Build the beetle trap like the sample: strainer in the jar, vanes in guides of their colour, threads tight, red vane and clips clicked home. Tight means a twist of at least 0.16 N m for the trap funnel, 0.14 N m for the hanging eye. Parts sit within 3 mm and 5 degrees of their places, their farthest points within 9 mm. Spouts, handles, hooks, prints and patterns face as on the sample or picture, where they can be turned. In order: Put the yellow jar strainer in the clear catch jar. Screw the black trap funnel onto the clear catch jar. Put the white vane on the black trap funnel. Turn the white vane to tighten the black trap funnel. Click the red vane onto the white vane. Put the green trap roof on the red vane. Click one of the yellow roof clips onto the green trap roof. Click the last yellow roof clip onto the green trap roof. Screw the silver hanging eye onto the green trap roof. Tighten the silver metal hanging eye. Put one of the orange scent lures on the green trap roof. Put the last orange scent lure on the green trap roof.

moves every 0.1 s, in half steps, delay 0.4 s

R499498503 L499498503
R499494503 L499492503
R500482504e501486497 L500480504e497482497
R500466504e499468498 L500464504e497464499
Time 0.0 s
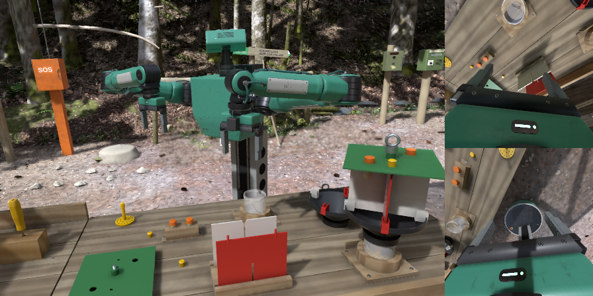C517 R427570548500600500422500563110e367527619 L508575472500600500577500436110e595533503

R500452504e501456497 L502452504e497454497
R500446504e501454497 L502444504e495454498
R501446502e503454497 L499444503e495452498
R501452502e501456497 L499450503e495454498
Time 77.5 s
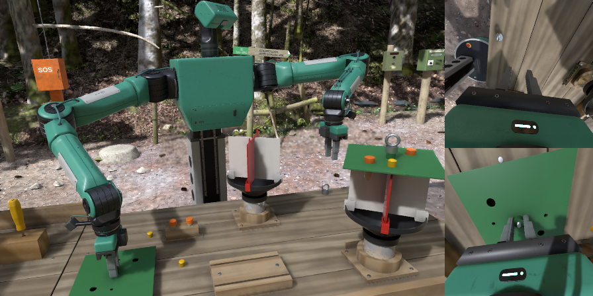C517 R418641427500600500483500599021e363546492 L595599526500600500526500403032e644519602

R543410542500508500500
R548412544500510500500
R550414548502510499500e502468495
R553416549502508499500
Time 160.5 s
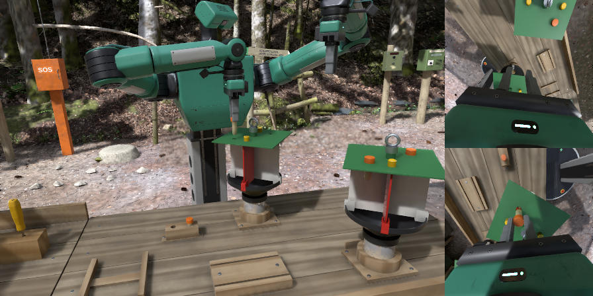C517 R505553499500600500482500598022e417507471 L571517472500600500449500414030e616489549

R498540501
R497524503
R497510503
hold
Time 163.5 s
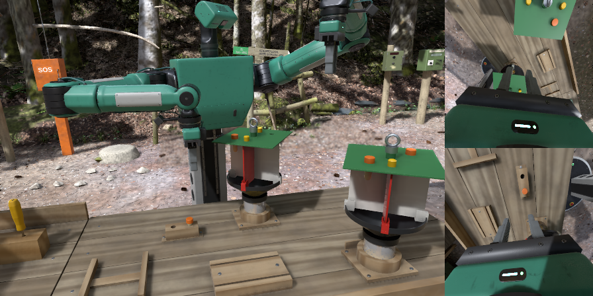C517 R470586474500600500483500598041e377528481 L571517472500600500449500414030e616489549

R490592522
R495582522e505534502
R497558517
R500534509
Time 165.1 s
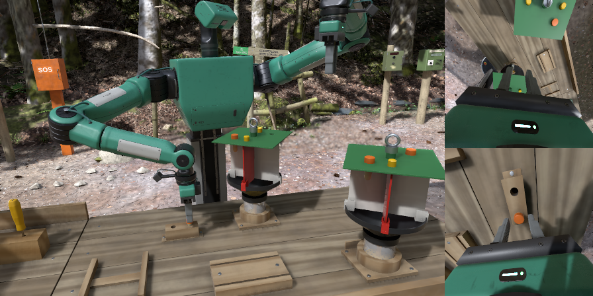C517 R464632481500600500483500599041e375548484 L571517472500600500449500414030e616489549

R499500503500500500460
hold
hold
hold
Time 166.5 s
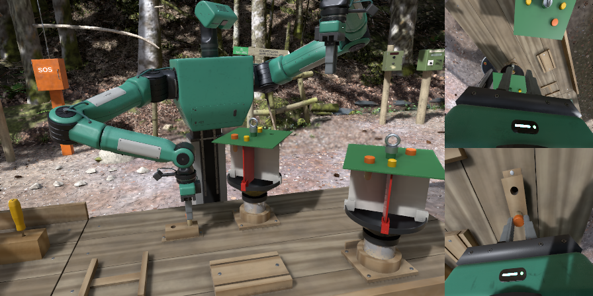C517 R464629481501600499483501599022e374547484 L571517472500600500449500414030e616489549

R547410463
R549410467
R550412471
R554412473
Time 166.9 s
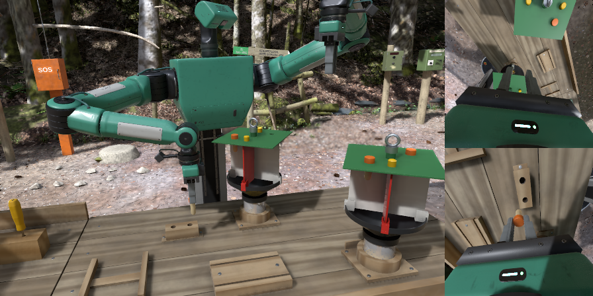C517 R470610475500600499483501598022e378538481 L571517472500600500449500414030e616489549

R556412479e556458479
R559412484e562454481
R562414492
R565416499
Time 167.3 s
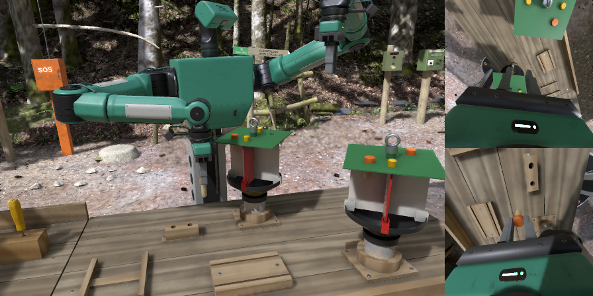C517 R481591467500600499483501598022e387530476 L571517472500600500449500414030e616489549

R570420508
R572424518
R571430531
R573436544
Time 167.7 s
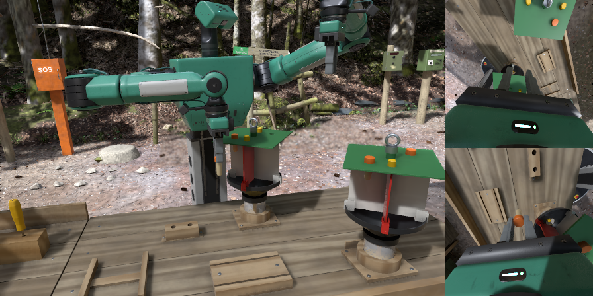C517 R494572463500600500483500598022e400521472 L571517472500600500449500414030e616489549

R570448558
R566458569
R561472578e570472508
R558482586
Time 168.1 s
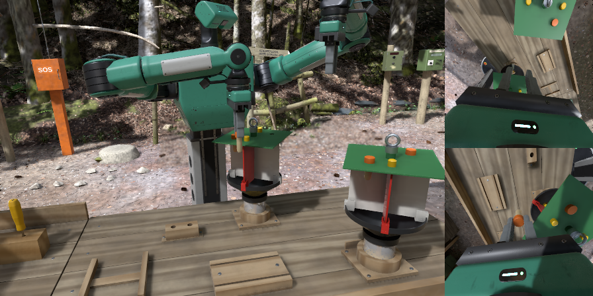C517 R509555467500600500483500598022e416512470 L571517472500600500449500414030e616489549

R553494592
R545506596
R537516591
R528522582502500499500
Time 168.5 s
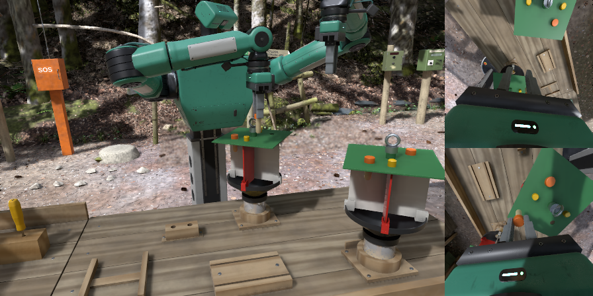C517 R524547481500600499483501598022e432505471 L571517472500600500449500414030e616489549

R517524556
R506520528
R498512510
R497506503
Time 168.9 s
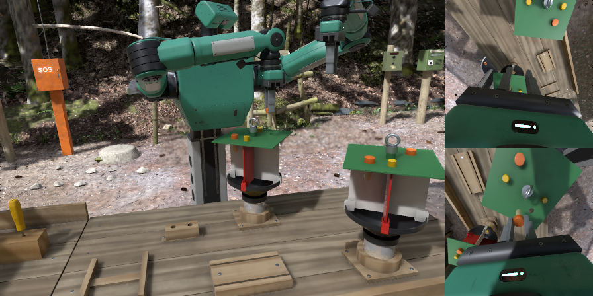C517 R535548501500600499483501598022e446503474 L571517472500600500449500414030e616489549

hold
hold
hold
hold
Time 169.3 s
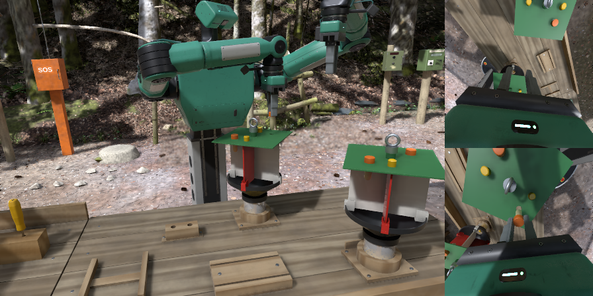C517 R538552509500600500482500598022e451504475 L571517472500600500449500414030e616489549

R496498500
R494498501
hold
R495498502
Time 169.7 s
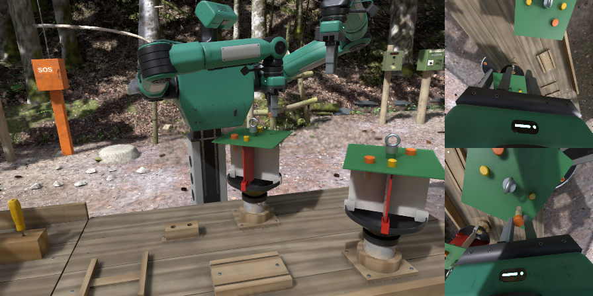C517 R538552509500600500483500598022e451505475 L571517472500600500449500414030e616489549

R496498502
hold
R496500502
R497510503
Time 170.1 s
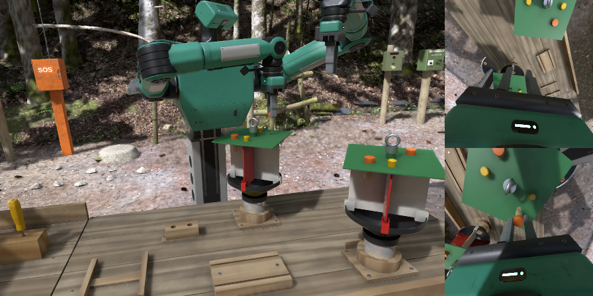C517 R537552509500600500482500598022e451505475 L571517472500600500449500414030e616489549

R497520503
R497528503
R498534501
R498542501
R496548502
R496540502
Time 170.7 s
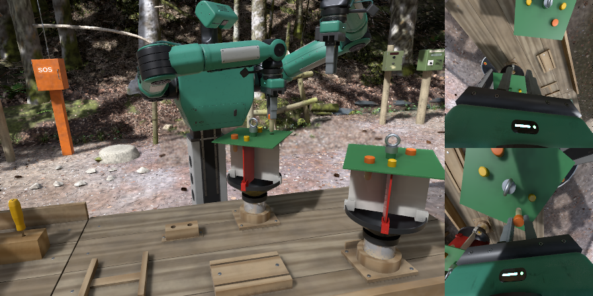C517 R537555509500600500483500598022e451506474 L571517472500600500449500414030e616489549

R496524502
R496510502
hold
hold
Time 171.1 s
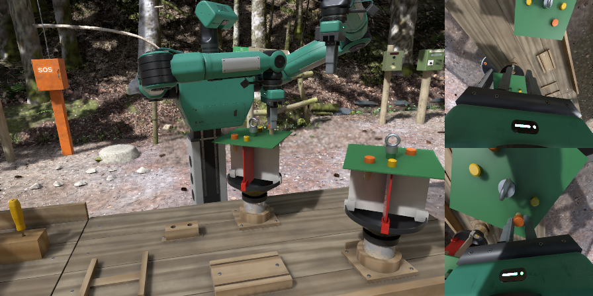C517 R537564509500600500483500598022e451511473 L571517472500600500449500414030e616489549

R497498503500500500516
hold
hold
hold
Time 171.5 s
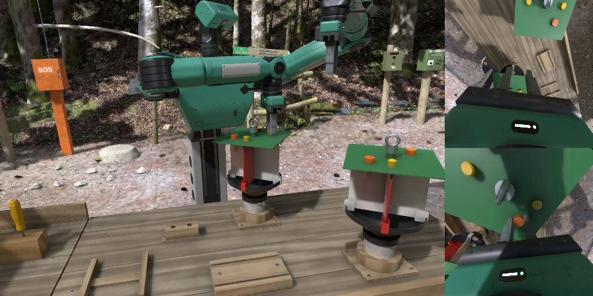C517 R537568509500600500483500598022e451513473 L571517472500600500449500414030e616489549

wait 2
R498486501
R496470500
R483448492
R469430481500500500504
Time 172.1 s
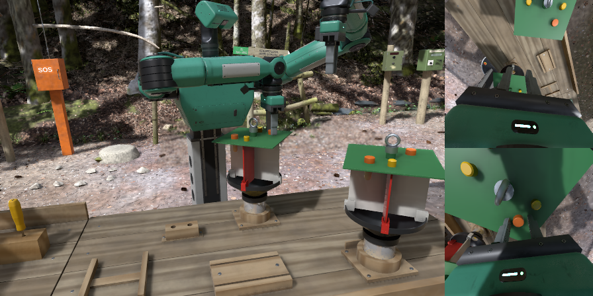C517 R537568509500600500483500598038e451513473 L571517472500600500449500414030e616489549

R453420469
R441424461500500500507
R433426458
R428430458500500500507
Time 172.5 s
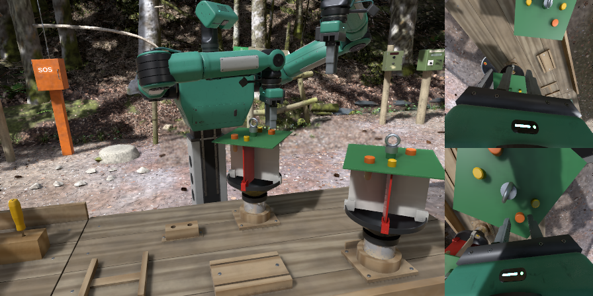C517 R535560508500600500482500598038e450510473 L572517472500600500449500414030e616489549

R425436459
R422438458498500501505e420472508
R416442461e410454519
R413448463e411464521
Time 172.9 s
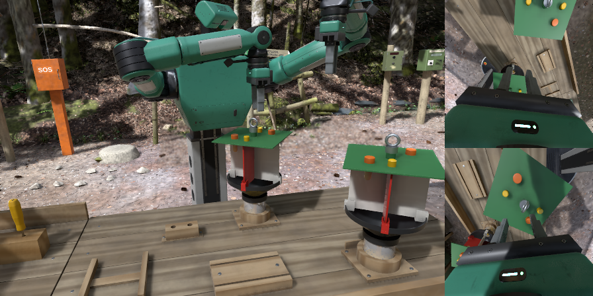C517 R523543499500600500482500598055e436502472 L571517472500600500449500414030e616489549

R410450462e410470525
R412454461e415470530
R420454464e425478529
R429458469e437476531
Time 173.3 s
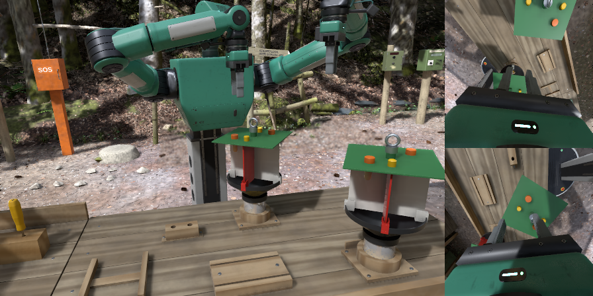C517 R505530490501600499482501598060e418495474 L571517472500600500449500414030e616489549

R450468477e456478524
R470478487
R487488495
R495494498
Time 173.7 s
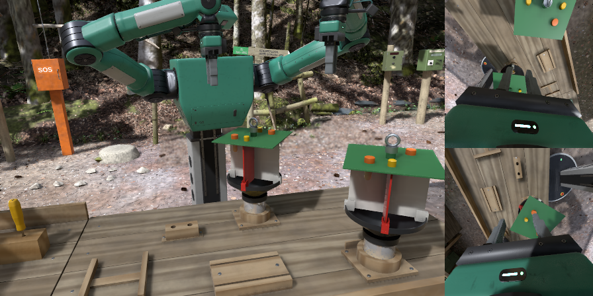C517 R487521481501600499482501598060e399489480 L571517472500600500449500414030e616489549

hold
hold
hold
hold
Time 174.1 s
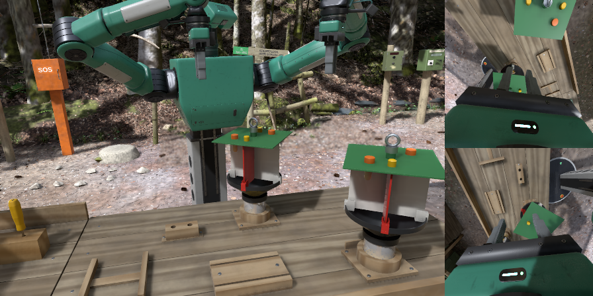C517 R481517478500600499482501598060e391486484 L571517472500600500449500414030e616489549

hold
R502500504
hold
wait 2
R499498503
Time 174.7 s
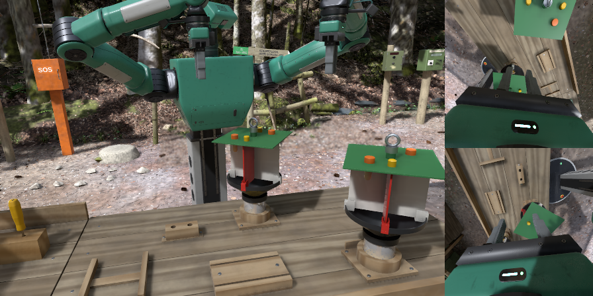C517 R481517478500600499482501598060e391486484 L571517472500600500449500414030e616489549

hold
hold
hold
hold
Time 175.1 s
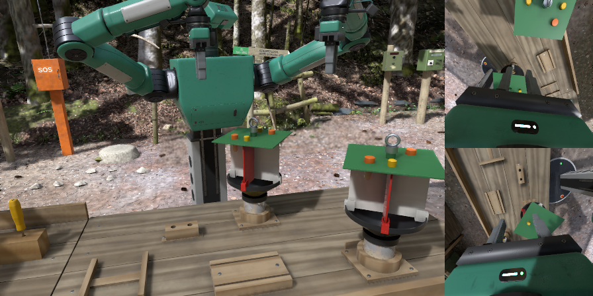C517 R481517478500600499482501598060e392486484 L571517472500600500449500414030e616489549

hold
hold
hold
hold
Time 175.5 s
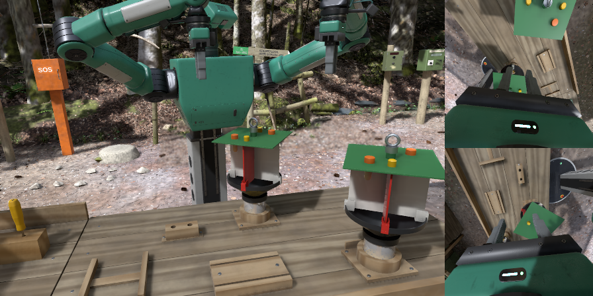C517 R482517478500600499482501598060e392486484 L571517472500600500449500414030e616489549

done
